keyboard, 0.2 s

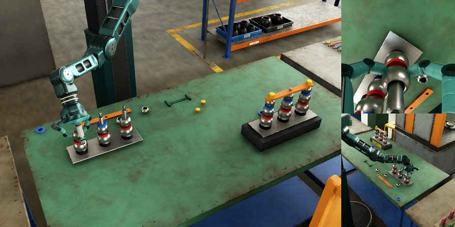R -353 904 1009, 0 100 0, -49 0 87, 39, tips 0 -31 138, 23 13 136, -23 13 136. Base. Camera 1806, 0 62 79, 100 0 0

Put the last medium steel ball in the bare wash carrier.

> f4 s1 z2 thumb 0 -3 -1 index 3 1 0 middle -3 1 0
